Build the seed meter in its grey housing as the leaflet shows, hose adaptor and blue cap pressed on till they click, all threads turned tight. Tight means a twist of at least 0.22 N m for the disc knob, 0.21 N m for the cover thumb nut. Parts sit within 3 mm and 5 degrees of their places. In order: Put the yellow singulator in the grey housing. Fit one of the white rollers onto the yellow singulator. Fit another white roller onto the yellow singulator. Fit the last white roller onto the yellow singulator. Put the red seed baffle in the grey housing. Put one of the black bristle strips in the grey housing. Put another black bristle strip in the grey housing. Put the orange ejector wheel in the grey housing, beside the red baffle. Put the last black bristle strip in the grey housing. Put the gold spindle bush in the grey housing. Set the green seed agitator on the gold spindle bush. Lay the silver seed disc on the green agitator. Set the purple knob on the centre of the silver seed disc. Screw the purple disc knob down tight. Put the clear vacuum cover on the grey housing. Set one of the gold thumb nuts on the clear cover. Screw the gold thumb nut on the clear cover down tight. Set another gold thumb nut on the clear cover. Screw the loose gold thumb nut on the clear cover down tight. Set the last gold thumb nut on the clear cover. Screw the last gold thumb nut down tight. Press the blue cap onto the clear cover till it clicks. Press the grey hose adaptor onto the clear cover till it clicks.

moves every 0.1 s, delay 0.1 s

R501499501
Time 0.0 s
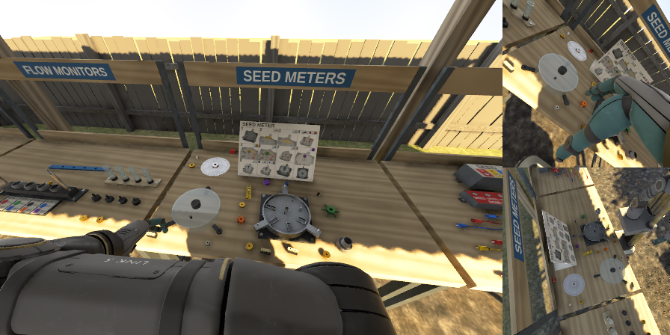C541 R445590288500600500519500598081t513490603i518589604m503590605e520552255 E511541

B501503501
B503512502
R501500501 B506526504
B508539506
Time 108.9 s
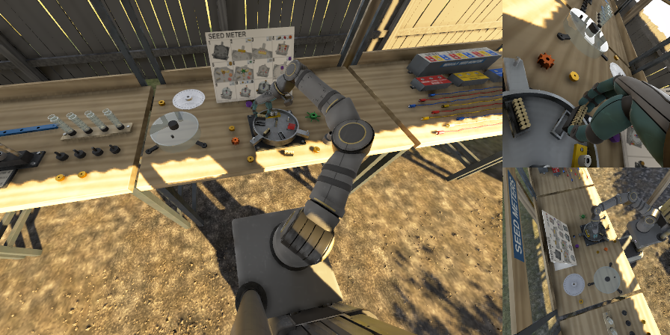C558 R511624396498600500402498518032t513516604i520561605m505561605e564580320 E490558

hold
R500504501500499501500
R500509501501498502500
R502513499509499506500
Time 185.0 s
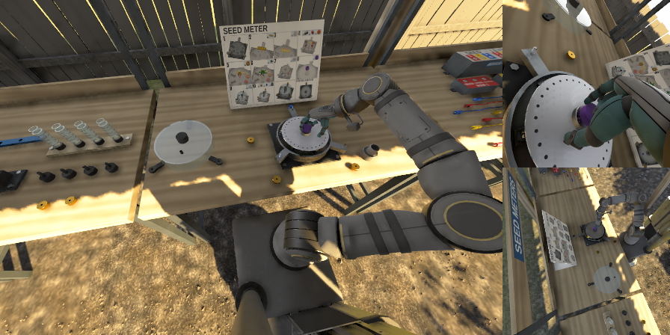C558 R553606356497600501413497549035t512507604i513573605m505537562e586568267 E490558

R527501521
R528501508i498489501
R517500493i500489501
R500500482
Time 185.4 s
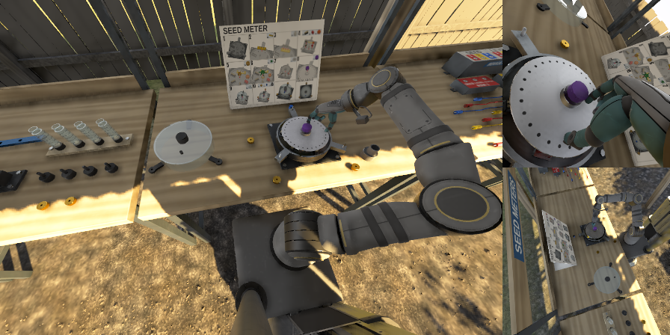C558 R562607361497600500413498550035t513507604i512571605m505537562e588570272 E490558

R484500478i501500500
R476500475i501502500
R471500480i501509500
R470501494i501515501
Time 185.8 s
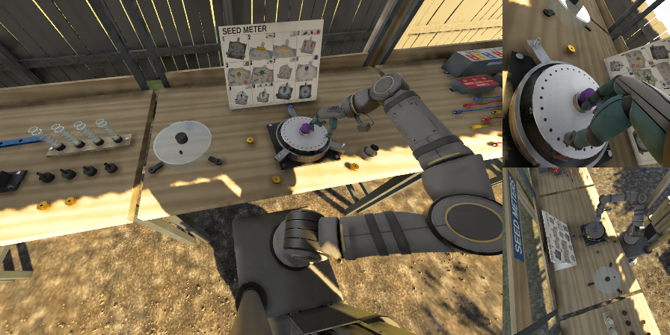C558 R557606353497600501413497550030t512507604i513562605m505537562e586568265 E490558

R482501509i500515500
R499500519i500505500
R515500524i500499500
R523500526i500496500
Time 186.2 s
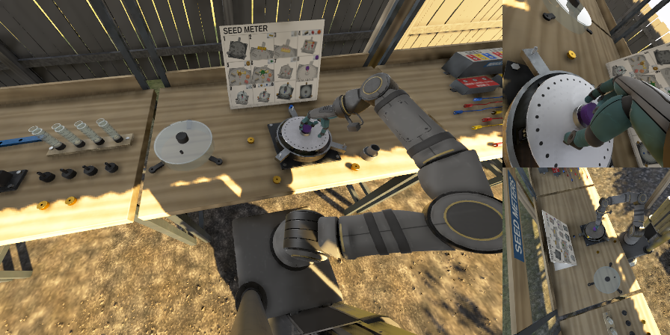C558 R554607357498600500413498549038t512507604i514577605m505537562e586568269 E490558

R526501520
R528500507i498489500
R517500492i499488500
R500500482i500492500
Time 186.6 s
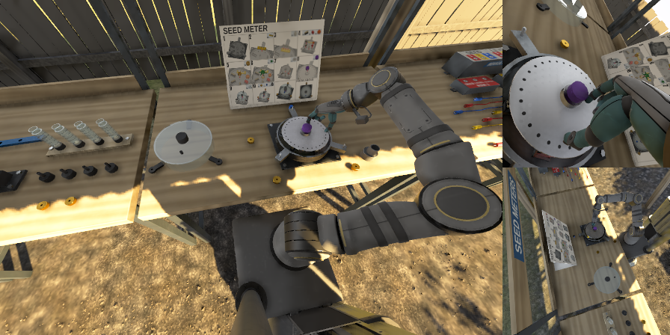C558 R562607361497600500413498550035t513507604i512571605m505537562e587569272 E490558

R484500478i500499500
R476500475i501503501
R471501480i501510501
R470501493i501516501
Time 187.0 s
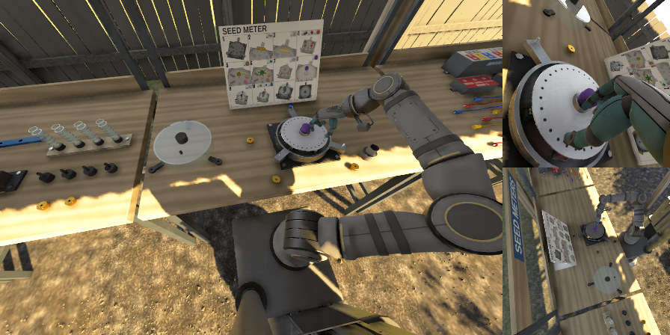C558 R557606353498600501413497550030t512507604i513562605m505537562e586568265 E490558

R482501509i500515500
R500500519i500505500
R516500524i500499500
R523501526i500496500
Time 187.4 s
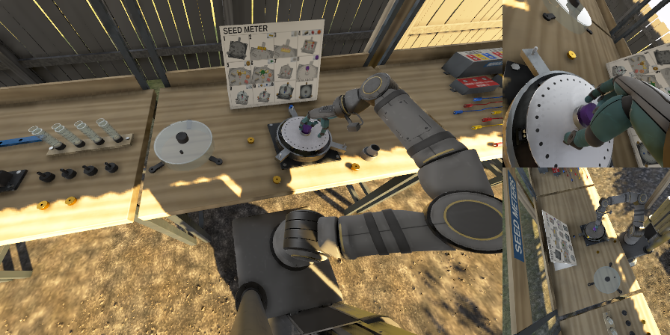C558 R554607357497600500413498549038t512507604i514577605m505537562e586567269 E490558

R526501520
R527501507i498488501
R517500492i499488501
R500500482i500492500
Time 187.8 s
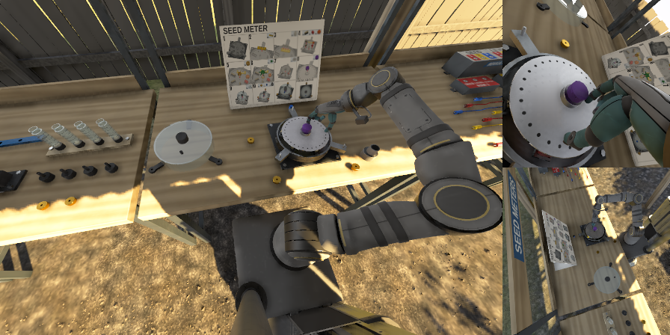C558 R562607361497600500413498549035t513507604i513572605m505537562e587569273 E490558

R484499477i500499500
R476500475i501503500e497497475
R471500480i501510500
R471501494i501516501
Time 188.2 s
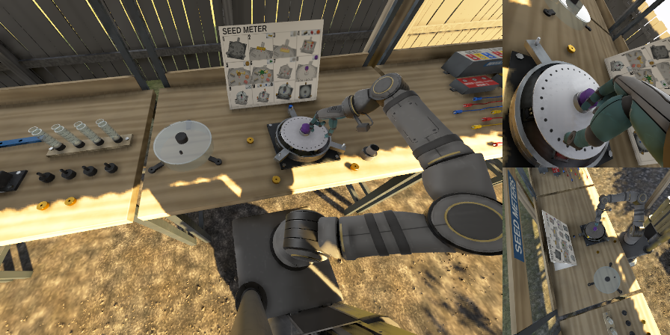C558 R558607354498600501414497550029t512507604i513560605m505537562e586568266 E490558

R482501509i500515500
R500501519i500505500
R515500524i500499500
R523500526i500497500
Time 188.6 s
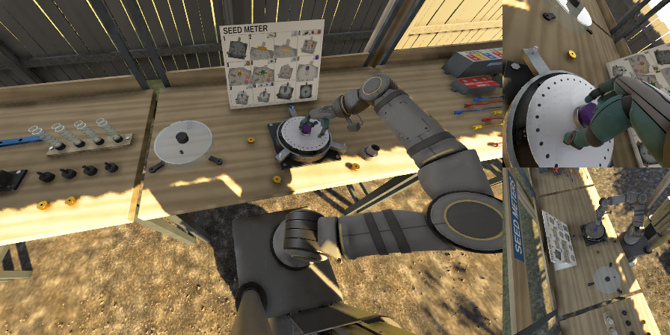C558 R554607357498600500413498549038t512507604i514577605m505537562e586567269 E490558

R526500520i498494500
R527500507i498489501
R521500496i499488501
R512500494i500492500
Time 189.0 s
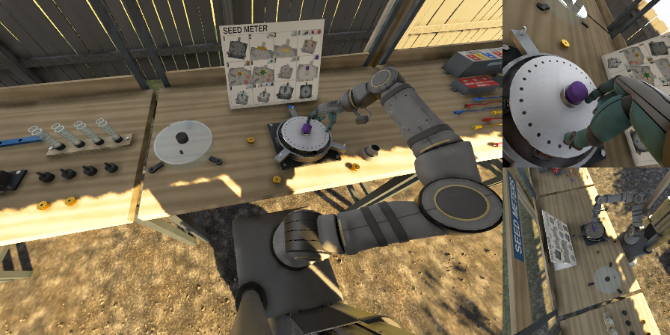C558 R562607361497600500413498550035t513507604i512571605m505537562e587569273 E490558

Ri500499500
Ri500503500
R500500501
hold
R495500497
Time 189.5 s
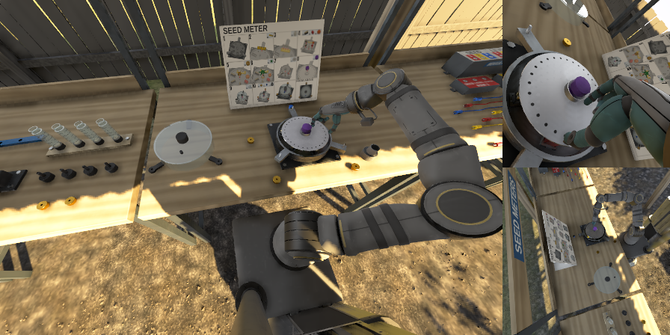C558 R564607360498600501413498550034t512507604i512571605m505537562e587569272 E490558

R488500488
R480500480
R475500475
R469500479i502508500
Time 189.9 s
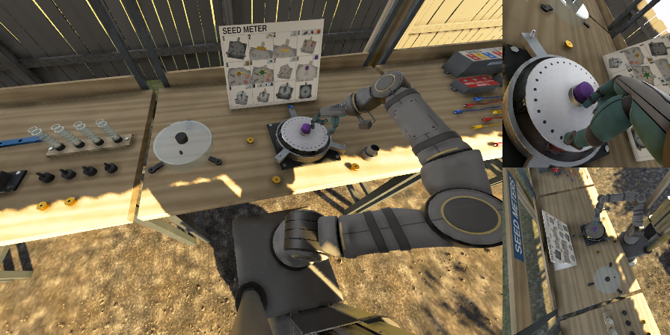C558 R559607355498600501414497551029t512507604i512559605m505537562e585568266 E490558

R470501493i501515500
R482501509i501515500
R500500519i500506500
R515500524500500500500i499499500
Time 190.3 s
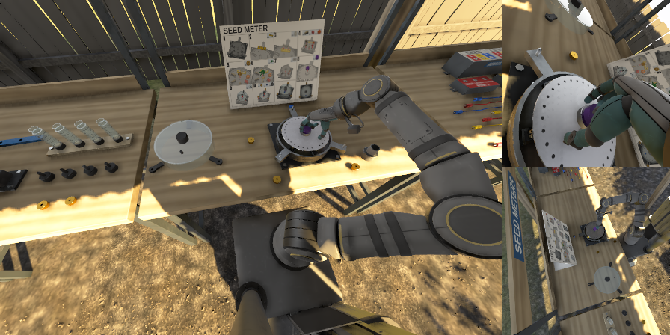C558 R553607355498600501413498550037t512507604i513575605m505537562e585566267 E490558

R523500526
R526501520i498493500
R527500507i498489501
R517500492i500489501
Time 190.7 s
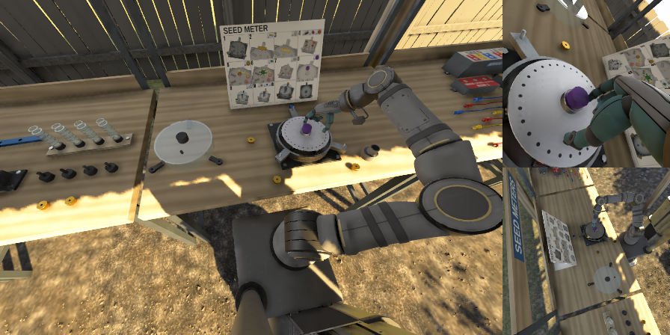C558 R560607362498600500413498550037t513507604i512576605m505537562e586568273 E490558

R500500482i500495500
R484500477i501500500
R476500475i501503500
R471500480i501509500
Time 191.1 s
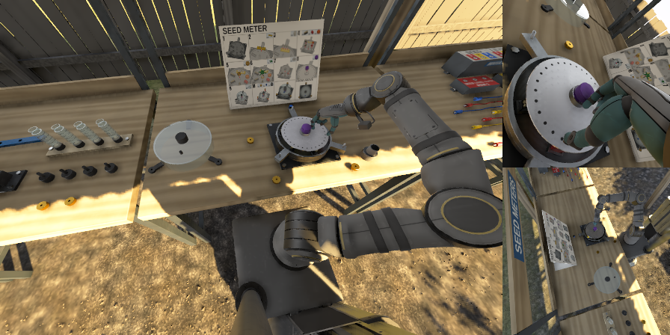C558 R559607355498600501414497550029t512507604i512559605m505537562e585567266 E490558

R471501494i501516501
R482501509i500515500
R500501519i500506500
R515500524i500499500
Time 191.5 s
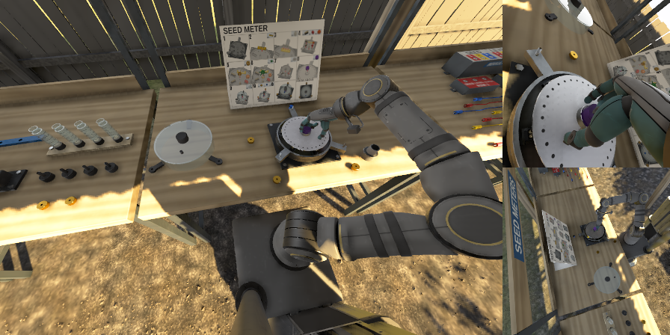C558 R553607354498600501413498550036t512507604i513575605m505537562e585566265 E490558

R523500526i500496500
R526500520i498493500
R527500507i498488501
R517500492i499488501
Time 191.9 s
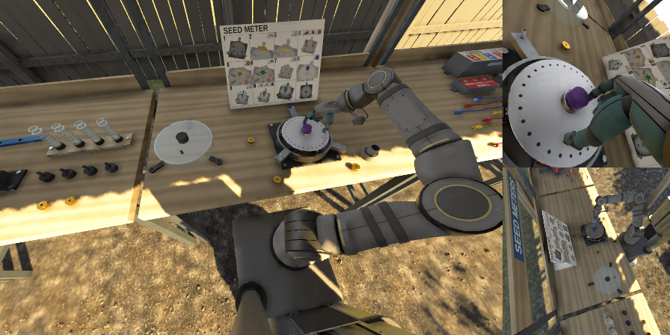C558 R560607362498600501413498549037t513507604i512576605m505537562e586567273 E490558

R500500482
R484500478i501500500
R476500475i501503500
R471501480i501510500
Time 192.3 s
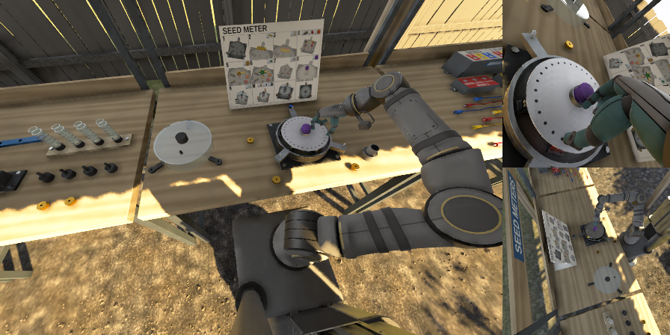C558 R560607356498600501414498551029t512507604i512560605m505537562e585567268 E490558

R470501494i501516500
R482501509i500515500
R500500519i500506500
R516500523i500499500
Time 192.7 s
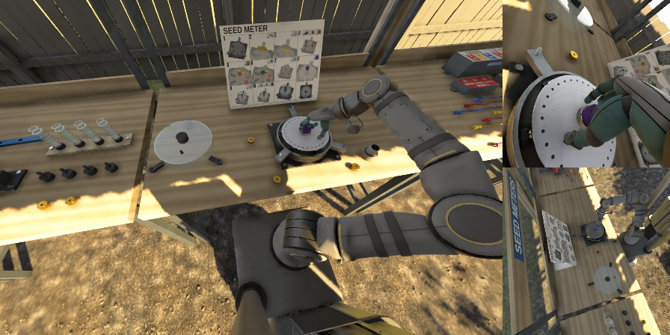C558 R553607354498600501413498550036t512507604i513575605m505537562e584565265 E490558

R523500526i500496500
R526500520i498493500
R527500508i498488501
R517500492i499488501
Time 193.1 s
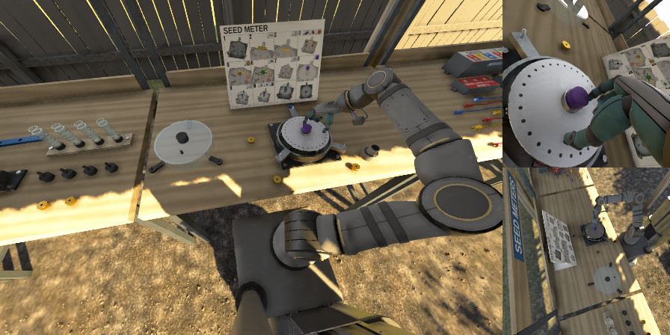C558 R561607362498600500413498550036t513507604i512574605m505537562e586567273 E490558

R499500482i500495500
R484500477i500501500e499498476
R476500475
R471500480i501510501
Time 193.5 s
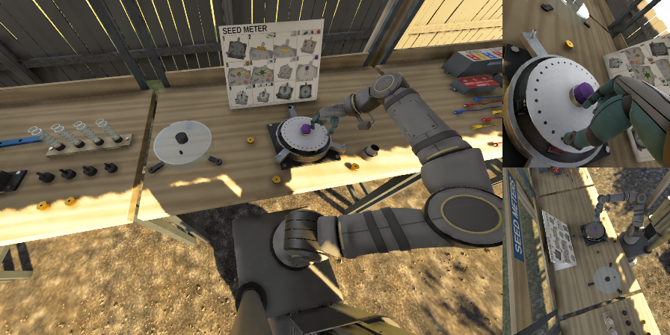C558 R559607355498600501414497550029t512507604i512559604m505537562e585567266 E490558

R470501494i501516501
R477501505i501515500
Ri500507499
Ri500499500
